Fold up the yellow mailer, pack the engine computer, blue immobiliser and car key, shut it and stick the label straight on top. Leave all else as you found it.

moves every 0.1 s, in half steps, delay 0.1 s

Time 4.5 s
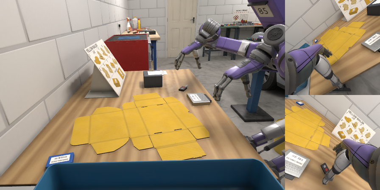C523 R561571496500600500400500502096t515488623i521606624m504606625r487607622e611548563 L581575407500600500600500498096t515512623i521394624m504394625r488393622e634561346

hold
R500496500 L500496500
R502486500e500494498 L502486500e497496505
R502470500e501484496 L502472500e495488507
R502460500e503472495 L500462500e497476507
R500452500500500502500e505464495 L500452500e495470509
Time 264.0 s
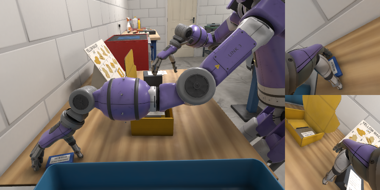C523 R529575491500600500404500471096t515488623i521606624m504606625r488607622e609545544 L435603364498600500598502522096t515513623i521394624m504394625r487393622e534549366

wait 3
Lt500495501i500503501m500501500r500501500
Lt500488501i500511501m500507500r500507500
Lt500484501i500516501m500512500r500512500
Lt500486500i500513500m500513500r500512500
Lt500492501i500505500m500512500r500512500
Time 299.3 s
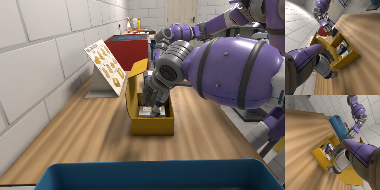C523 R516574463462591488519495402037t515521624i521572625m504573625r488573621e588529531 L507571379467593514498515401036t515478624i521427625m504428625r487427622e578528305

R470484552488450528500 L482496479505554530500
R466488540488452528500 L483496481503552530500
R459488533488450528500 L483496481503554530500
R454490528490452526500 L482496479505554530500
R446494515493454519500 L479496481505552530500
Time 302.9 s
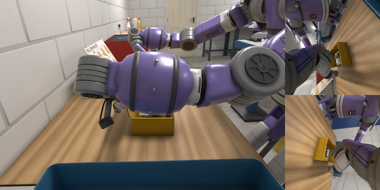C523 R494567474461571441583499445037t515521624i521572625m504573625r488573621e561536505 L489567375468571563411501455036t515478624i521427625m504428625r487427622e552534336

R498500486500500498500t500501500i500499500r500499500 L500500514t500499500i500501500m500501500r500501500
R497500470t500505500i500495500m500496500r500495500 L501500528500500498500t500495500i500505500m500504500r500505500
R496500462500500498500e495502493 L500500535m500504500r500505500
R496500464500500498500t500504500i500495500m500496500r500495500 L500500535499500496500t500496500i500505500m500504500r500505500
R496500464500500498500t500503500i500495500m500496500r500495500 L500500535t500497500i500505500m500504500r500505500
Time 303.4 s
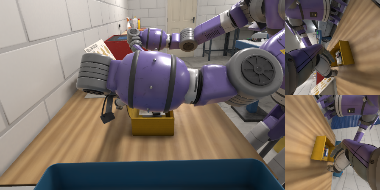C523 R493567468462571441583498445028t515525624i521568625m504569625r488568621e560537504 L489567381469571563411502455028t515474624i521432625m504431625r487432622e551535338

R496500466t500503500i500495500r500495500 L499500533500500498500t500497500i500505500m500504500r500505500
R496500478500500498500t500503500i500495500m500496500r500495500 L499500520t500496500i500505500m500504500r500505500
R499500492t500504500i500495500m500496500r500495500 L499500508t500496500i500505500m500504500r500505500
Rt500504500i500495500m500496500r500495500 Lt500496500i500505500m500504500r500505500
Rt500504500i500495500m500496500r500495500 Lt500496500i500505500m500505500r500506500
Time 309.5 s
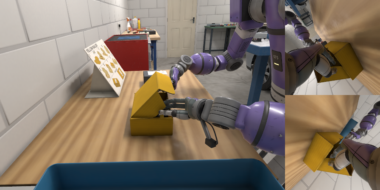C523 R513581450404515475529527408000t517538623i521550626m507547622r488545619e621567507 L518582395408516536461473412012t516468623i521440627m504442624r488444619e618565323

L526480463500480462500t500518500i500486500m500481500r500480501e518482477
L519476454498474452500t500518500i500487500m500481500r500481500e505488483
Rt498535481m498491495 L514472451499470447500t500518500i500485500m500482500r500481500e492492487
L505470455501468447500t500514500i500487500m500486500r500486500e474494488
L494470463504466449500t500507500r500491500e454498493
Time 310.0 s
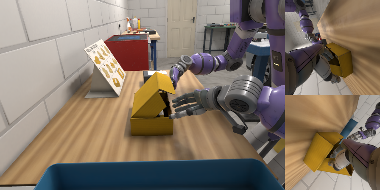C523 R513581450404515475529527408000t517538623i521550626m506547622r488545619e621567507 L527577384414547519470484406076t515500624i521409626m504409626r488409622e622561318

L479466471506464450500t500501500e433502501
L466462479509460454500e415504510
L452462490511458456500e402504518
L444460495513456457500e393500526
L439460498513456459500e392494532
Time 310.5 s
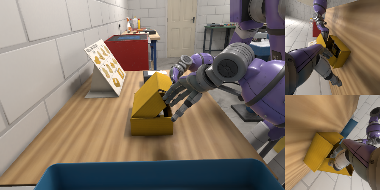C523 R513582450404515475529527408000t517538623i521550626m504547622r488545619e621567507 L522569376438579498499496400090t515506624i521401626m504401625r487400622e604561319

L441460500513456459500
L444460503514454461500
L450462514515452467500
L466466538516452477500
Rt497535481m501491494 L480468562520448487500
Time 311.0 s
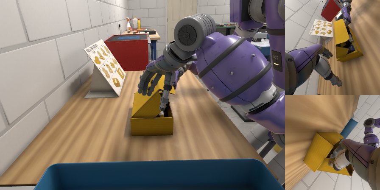C523 R513582450404515475529527408000t517538623i521550626m504547622r488545619e621567507 L509561376470595490535501406090t515506624i521401626m504401625r487400622e578557328

L493472582521444492500
L499474589520442497500e473522584
L501474591520442497500
L505482588519444493500
L510492582519448483500e471496570
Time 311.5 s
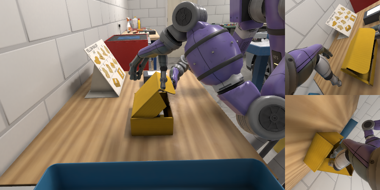C523 R513582450404515475529527408000t516538623i521550626m505547622r488545619e621567507 L507552396484599497579511439090t515506624i521401626m504401625r487400622e569561347

L516506570518452475500e468482540
Rt497534482i495468480 L518516562519454468500e467476522
L520522558520458464500e473478519
L522526557520460464500e480482524
L518528548517466469500e488490516
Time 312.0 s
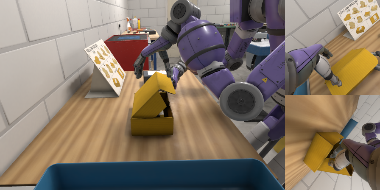C523 R513582450404515475529527408000t517537623i521550625m505547622r488545619e621567507 L512554415507599511598496480090t515506624i521401626m504401625r487400622e561557359

L511534529511478480500e495496497
L504538512505490491500e503500479
L500540502e505500469
L500534500e505498469
L500520500e503500481
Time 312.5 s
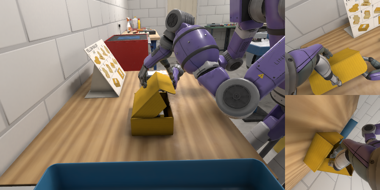C523 R513582450405515475529526408000t517537623i521550625m505547622r488545619e621567507 L515562423519596521598481497090t515506624i521401626m504401625r487400622e560556358

hold
hold
hold
hold
R500508502t497530486i496473485m500492495
R502508502t498513495i498488495m500497498
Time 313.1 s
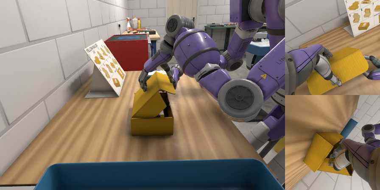C523 R513582450405515475529526408000t517537623i521550625m505547622r488545619e621567507 L515566423519596521598481496090t515506624i521401626m504401625r487400622e560555355

Rt500499500i500501500m499500500
R507508503m499501500r500501500
R525504504t500499500i501501500m500502500r500503500
R545500505t500499500i500501500m500502500r500504500
R556496507t500496500i500504500m500505500r500506501
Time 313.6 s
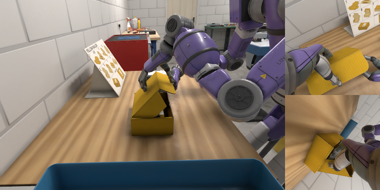C523 R515582451405516474529527408002t516535623i521553626m505549623r488547618e623566508 L515566423519596521598481496090t515506624i521401626m504401625r487400622e560555355

R554494509499502496500t500491500i500516500m500514501r499513502
R542486519498512478500t499487501i500519500m499517502r499517502
R532480531497520460500t499492501i500512499m499514502
R527476540498524450500t499497501r500510501
R523476543497526448500m500503501e493482521
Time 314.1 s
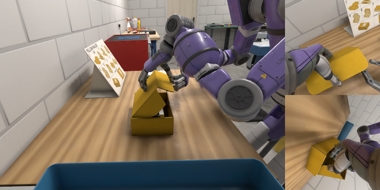C523 R528580455407530481526522406031t515523624i521570626m504567624r487565621e633560514 L515565423519596521598481496090t515506624i521401626m504400625r487400622e560555355

R521476543495526448500e483486519 Lm501500500
R519476541496526450500e475484522
R511486527496516466500
Lm500501500
R500500500500502498500
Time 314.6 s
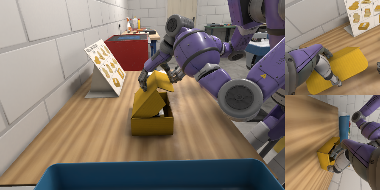C523 R534576466425566497513511401032t515523625i521570625m504570625r487570621e630556519 L515565423519596521598481496090t515506624i521401626m505400625r487400622e560555355

hold
hold
R487500504496510490500 L503498504502496498500i500502500m499500500r500503500
R475496508492520479500 L505496505501492494500i500508500r500508500
R467494512492526475500 L501498504501494496500i500511500r500499500
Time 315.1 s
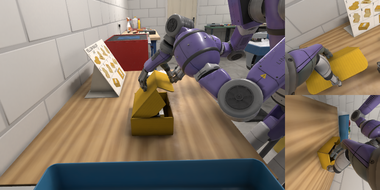C523 R533576466427568499510509401032t515523625i521570625m504570625r487570621e628556519 L515565423519596522598481497090t515506624i521402626m504400625r487400622e560555356

R469496511492526475500 L496502501i500511500r500498500
R469496511490526475500 L496502499t500498500i500499500r501500500
R469494511490526475500 L496502499500502502500t500491501i500501500m500503500r500501500
R467494512492528475500 L500508500498502512500
R467496512492526475500 L504516501496502523500t500492501i500503500m500503500r500501500
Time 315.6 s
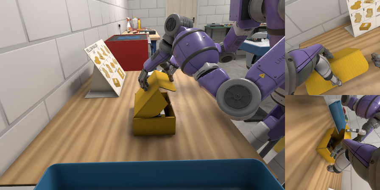C523 R526575470445583508487501401032t515523625i521570625m504570625r487570621e615558518 L515565423520595523598479499084t515504624i521410626m504401625r488402622e560555357

R469496511492526475500e451506484 L508520501495502529500t500494500i500503500m500503500
R469496511490526477500 L510522500493500532500i500504500
R471494511490528477500 L508522501495500531500t500496500i500504500m500503500r500501500
R473496511490528479500 L506520501495500531500t500496500i500505500m500503500
R479496510489530482500 L504518501497500529500t500495500m500504500
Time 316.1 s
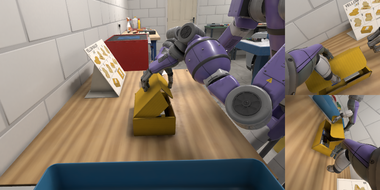C523 R519574473468594511464498407032t515523625i521570625m504570625r487570621e602559515 L516569423496598518600504499072t515496625i521414625m504406625r488403622e565559352

R483496509487530484500 L504518501496500525500t499495500i500504500r500501500
R487494508488530488500 L504516501496500523500t499495500i500504500m500503500
R491494508488532490500 L502516500496498523500t500495500i500505500m500503500
R497494507487532492500 L504518499497498521500t500495500m500503500r500501500
R499496506487530492500 L508520501499500516500t500495500i500504500m500503500
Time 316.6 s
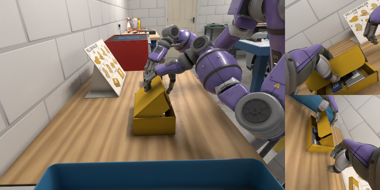C523 R515573475484598507439495421032t515523625i521570625m504570625r487570621e598560512 L516573423473595515596527498062t515492625i521419625m504411625r488404622e571562348

R501498504491518495500 Lt500495500i500504500m500503500
R500500500498508498500 L502510500498500502500t500495500i500505500m500503500r500501500
hold
Lm500502500
R500498500500502500500 Li500505500r500501500e496498499
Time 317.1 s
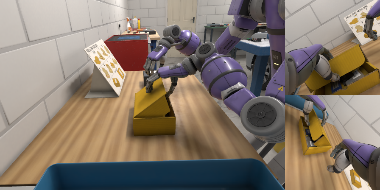C523 R515573475488599502428493431032t515523625i521570625m504570625r487570621e599561511 L517575423466593514594535498057t515490625i521420625m504415625r488406622e574564347

R500498502496512499500 L502510500499496504500
R503496504489526498500 L506516499499494508500
R505494505485534496500 L506518499499496506500
R505494503487532494500 L506520499498498502500r500501500
R502498502491520497500 L504520499498500502500
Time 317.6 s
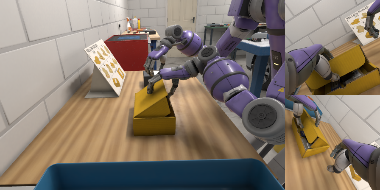C523 R516572476490599498418490444032t515523625i521570625m504570625r487570621e601563509 L517576423461591513592539500056t515490625i522420625m504416625r488407622e575565347

Re502508489 L504522499
L504522499500498500500t501495500r500501500
L504520499498498498500
L502516502488496490500i499503500
R498500500 L500510502478492479500r500501500e472494541
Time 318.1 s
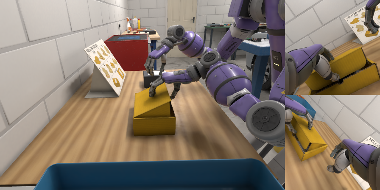C523 R517571476490599495413489452032t515523625i521570625m504570625r487570621e602565507 L519580424459590512591541501055t515489625i522422625m504416625r488408621e578566346

L499506504475490474500
L498504502477492471500
L500506500485496468500r500501500
L500504498492498463500
L502506498497498460500t500493499i500505499m500502499
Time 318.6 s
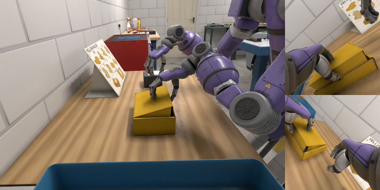C523 R516571476490599495413489452032t515523625i521570625m504570625r487570621e602564507 L520581424478597494598522500055t516488625i521422625m504416625r488409621e571565357

L504506497499498460500t500492499i500507499m500503500r500501500
L504510499500500462500t500492499i500509499m500503500e483490519
L504512501500502465500t500492499i500509499m500503500r500502500e478484512
L504518499500500476500t500493499i500505500m500505500e484486501
L504522499500500488500t499504501i500495501m500503500r499512500e493494493
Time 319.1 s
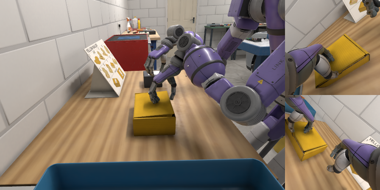C523 R516571476490599495413489452032t515523625i521570625m504570625r487570621e602565507 L522583424512599493599488500040t516479624i521428625m504420625r488410621e567562363

L502518500i500493501m500502500e497498494
L500500500500500500500i500491501
Li500491501m500501501r500503500
Lt500501500i500491501m500500501
Li500492501
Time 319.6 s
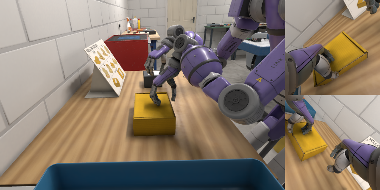C523 R516571476490599495413489452032t515523625i521570625m504570625r487570621e602565507 L523584424516598493599484500043t515482625i521426625m504423625r487422621e565561362

hold
Li501492501
L498506500
L498512500500500498500i501492501
Le497496496
R498500500 L500512500
R498500500 Li501490501
hold
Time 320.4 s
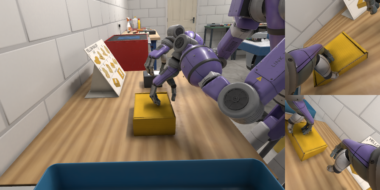C523 R516571476490599495413489452032t515523625i521570625m504570625r487570621e602564507 L523584424516598494599484500044t515483625i521425625m504423626r487423622e565560362

R498500502 Lt500498500i501495501m500502500r500501500
R488502528494504513500 L504490499t500494500i501503501m500506500r500505500e487488496
R474504565484508535500 L510460500i501505500e466468493
R468504590478512548500 L508454501t500498499i500504499m500502499r500505500e466468493
R466504599477514555500 L506472501t501486497i499509498m500505499r500503500e482482499
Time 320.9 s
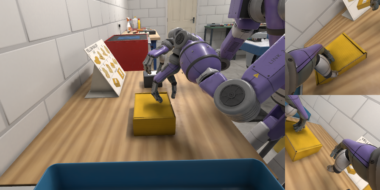C523 R513571482479597490414477455032t515523625i521570625m504570625r487570621e607566507 L524581424517598493599483500036t515478625i521427626m504428626r487427622e562558361

R466506599477514555500 Lt500499500i500501500m500501500
R464508599479514554500e516520463 Lt501489498i500507499m500504499
R464510599478516552500e488522455 Lt499505501i500498500m500499500
R465510593478514552500e460520454 Lm500499500
R475508567484510539500 Li500496501
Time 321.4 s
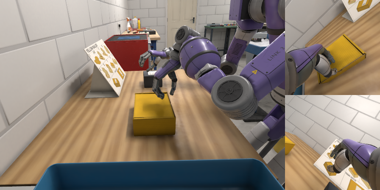C523 R502572510432569477435428477032t515523625i521570625m504570625r487570621e615571499 L524578424517598493598483500024t515471624i521433625m504431625r487430621e559555360

R488502528
R496498503501502504500
R500500498
hold
hold
